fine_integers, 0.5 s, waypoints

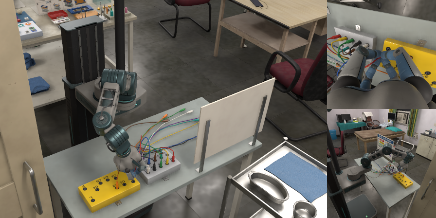R 585 -210 94, -4 34 -94, -64 -73 -23, 3, tips 0 -13 155, 8 0 154, 0 9 154, -14 0 156. Base. Camera 1520 -892 1289, -60 53 -60, 63 77 5
58489,-21042,9371,-26570,9548,2235,302,0,-1274,15545,839,0,15397,0,929,15438,-1381,0,15578,0,0,0

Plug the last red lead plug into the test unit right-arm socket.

58579,-21214,9247,-26568,9532,2053,0,0,126,14745,-961,0,14197,0,-956,14244,819,0,14178,12,0,4
